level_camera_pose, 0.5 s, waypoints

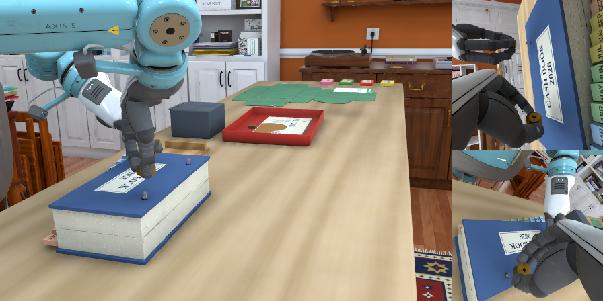R -113 189 608, 0 100 0, -35 0 94, 17, tips 15 31 124, 24 61 125, 7 64 125. L -128 202 762, 59 73 35, -54 3 84, 9, tips 16 -30 124, 15 -64 125, 7 -45 63. Base. Camera 309, -1 27 96, 100 2 0
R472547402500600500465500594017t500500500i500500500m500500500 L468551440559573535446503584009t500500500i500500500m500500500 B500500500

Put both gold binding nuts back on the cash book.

R472547402500600500465500594002t500509498i499497499m500493497 L468554440566564539446503584000t500496499i501505499m500500502
